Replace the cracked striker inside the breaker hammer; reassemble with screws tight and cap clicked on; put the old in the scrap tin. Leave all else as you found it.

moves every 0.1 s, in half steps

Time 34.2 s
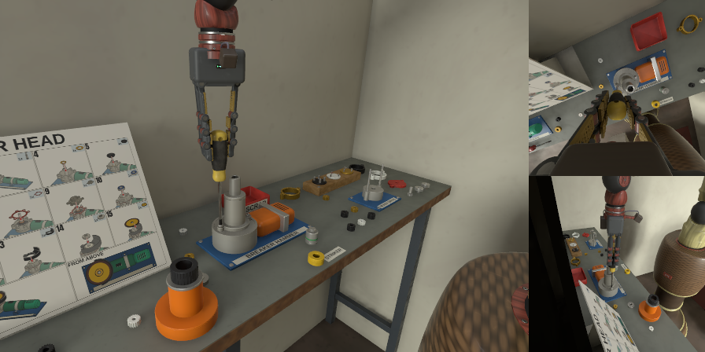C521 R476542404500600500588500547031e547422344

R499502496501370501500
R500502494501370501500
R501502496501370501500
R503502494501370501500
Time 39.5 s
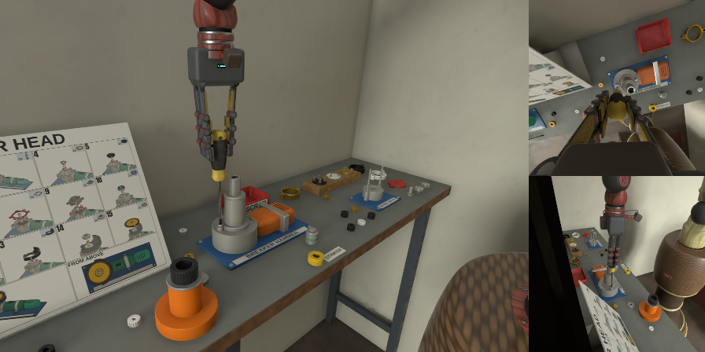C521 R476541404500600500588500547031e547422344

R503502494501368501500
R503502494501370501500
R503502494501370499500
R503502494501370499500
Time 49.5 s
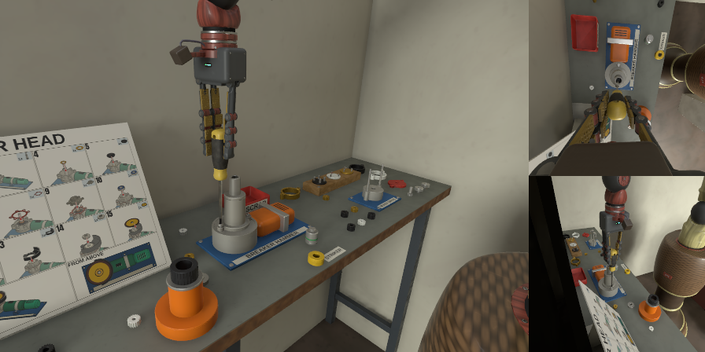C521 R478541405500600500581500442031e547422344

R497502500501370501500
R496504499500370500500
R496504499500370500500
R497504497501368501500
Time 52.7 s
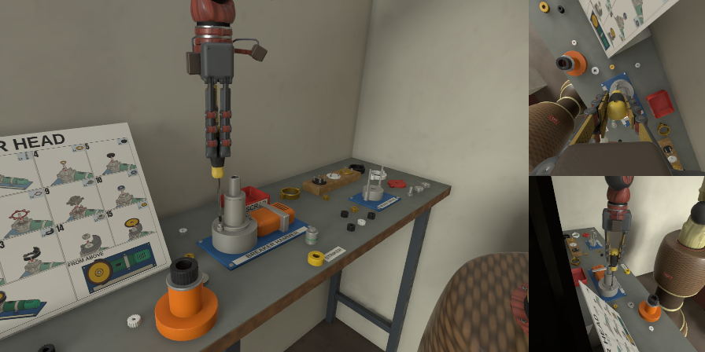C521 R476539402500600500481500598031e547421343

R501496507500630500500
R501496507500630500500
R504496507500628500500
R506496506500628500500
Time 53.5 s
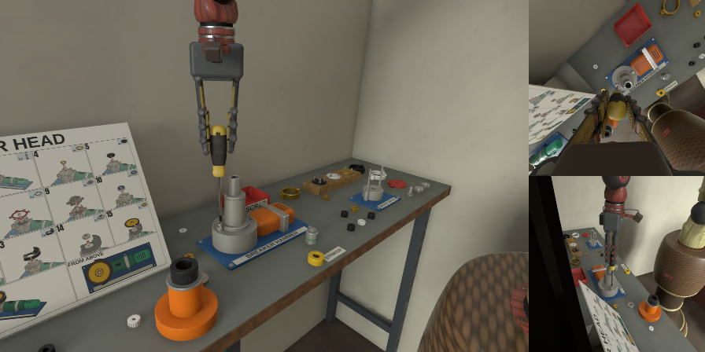C521 R477539405500600500600500498031e548421344

R510496499500628500500
R508496497500628500500
R508498497500628500500
R508498494500628500500
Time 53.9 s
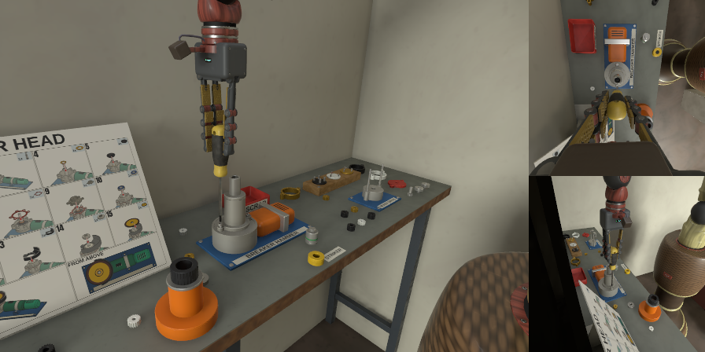C521 R478539404500600500562500422031e549421343

R507498493500620500500
R506506494500580500500
R503514497500526500500
R500512503500462500500
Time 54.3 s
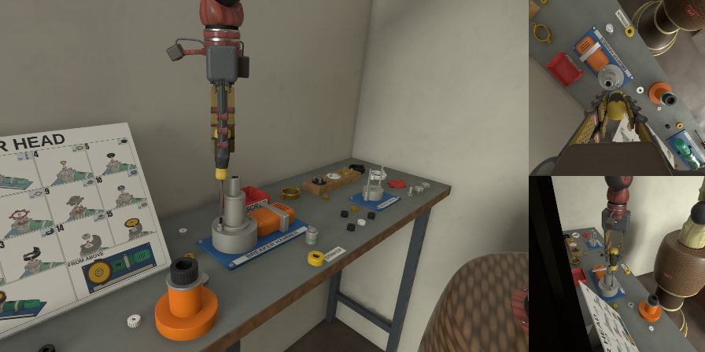C521 R479541404500600500511500401031e549421343

R499504504500414500500
R497502506500388500500
R499502504501382501500
R497502503501380501500
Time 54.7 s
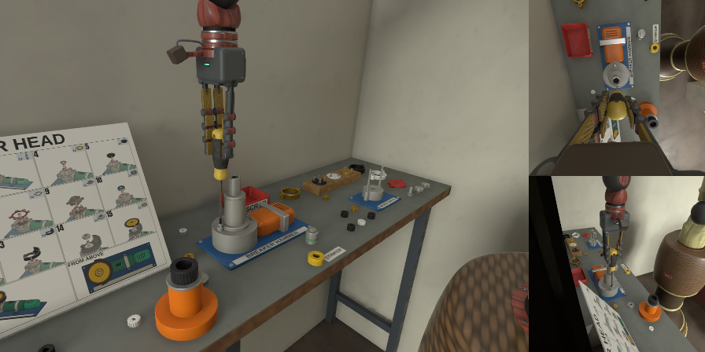C521 R478541405500600500570500428031e548421344

R496502501501380501500
R496504501501382501500
R496504499501382501500
R497504497501382501500
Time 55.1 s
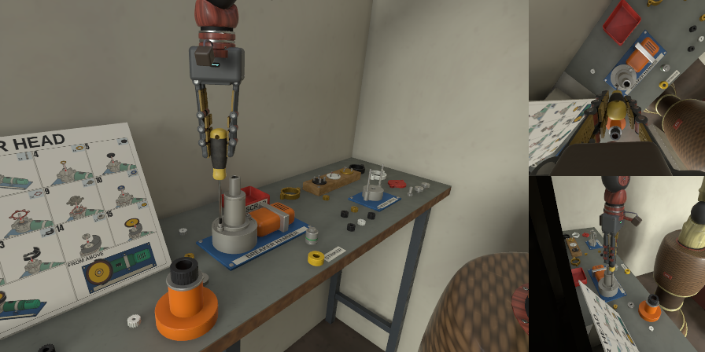C521 R477541405500600500600500501031e547422345

R497504497501380501500
R499504496500380500500
R497504494500380500500
R499504493501382501500
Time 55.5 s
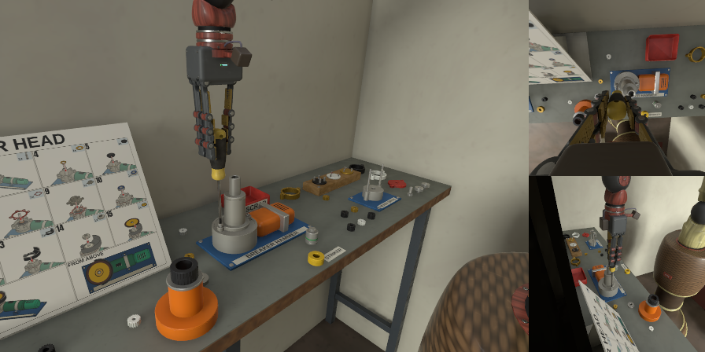C521 R476541404500600500568500574031e546422344

R501504493501382501500
R503504492501380501500
R504504493500380500500
R504504493500382500500
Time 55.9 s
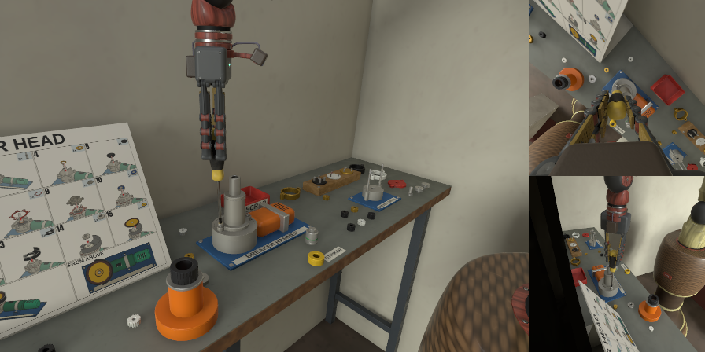C521 R476541403500600500493500600031e547422344

R506504494500382500500
R508504494500380500500
R510504496500388500500
R508504497500426500500
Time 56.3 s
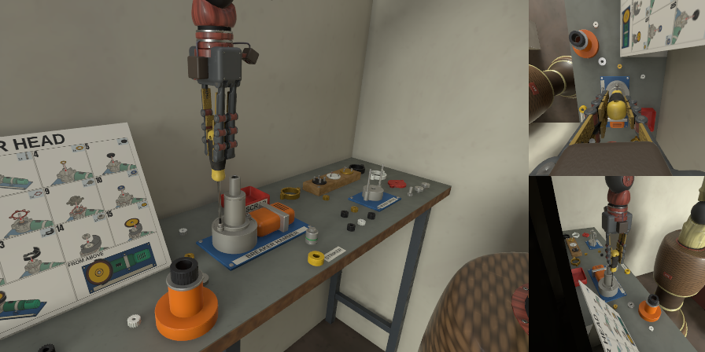C521 R476541402500600500424500565031e547421343

R504504499500468500500
hold
hold
R504504499
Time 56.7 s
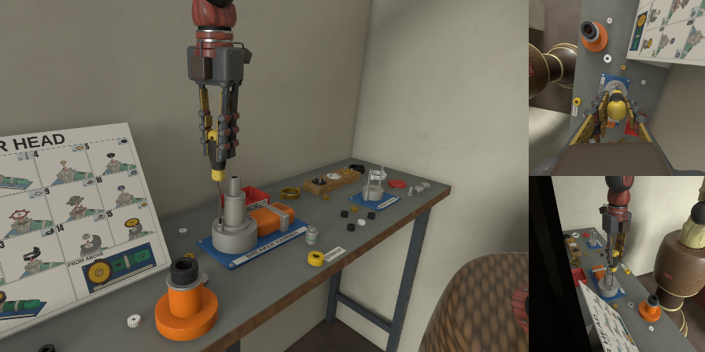C521 R476541402500600500416500554031e547421343

R504500499
R504496499
R504488499
R504480499
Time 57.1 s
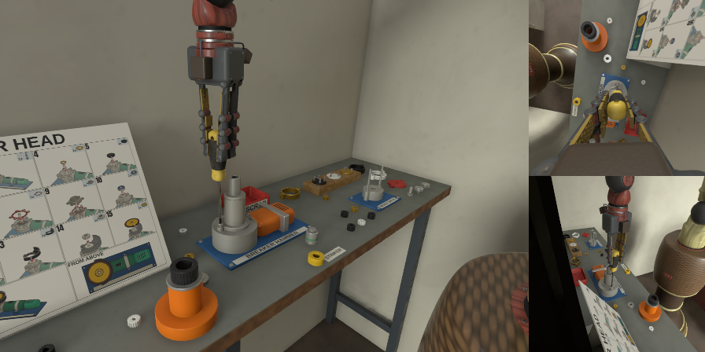C521 R476541402500600500416500554031e548421343

R507476496501526501500
R514480491500572500500
R518486487500610500500
R520488489500624500500
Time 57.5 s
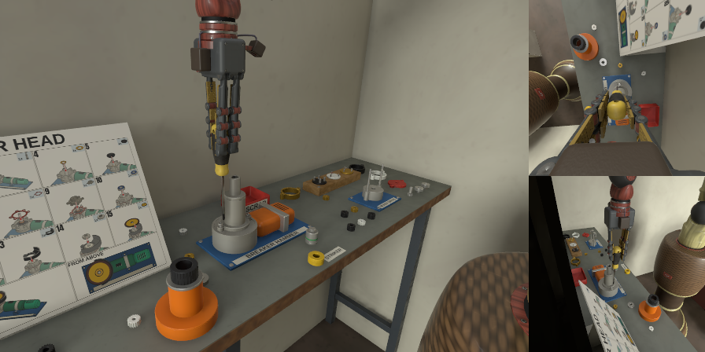C521 R478537400500600500445500584031e550419341

R527490496500628500500
R537494506499628499500
R544494515497626500500
R548496520500626500500
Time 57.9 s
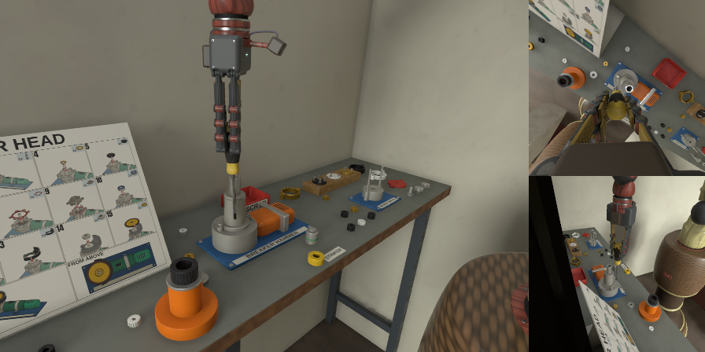C521 R484536401500600500529500596031e554417340

R545498525500626500500
R535496535500628500500
R526496542500628500500
R521498547499626499500
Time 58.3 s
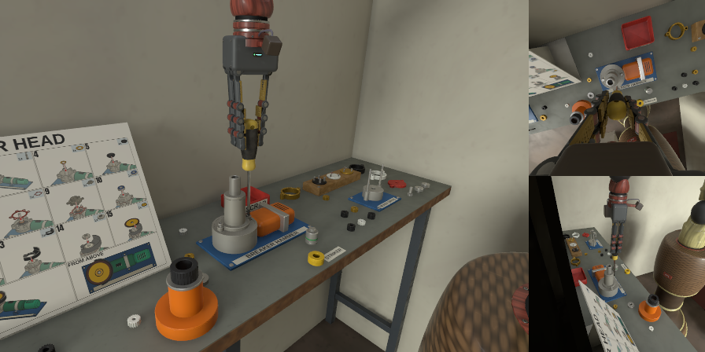C521 R492536408499600500593501538031e557417342

R516498541499626499500
R510498533501626499500
R504496524501628499500
R503498517501628499500
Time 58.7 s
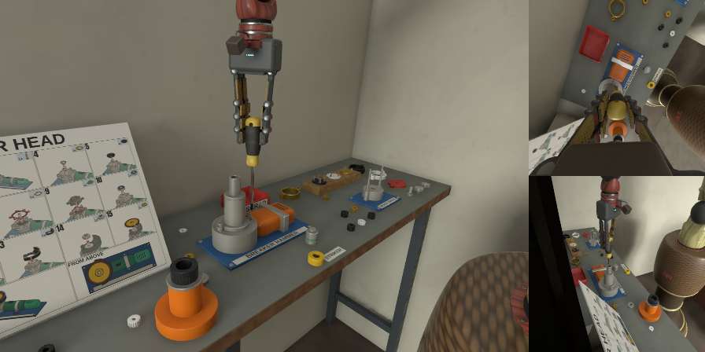C521 R494537415500600500588500453031e556419345

R503498511500628500500
R501498504501626501500
R503496500501612501500
R503496494500590500500
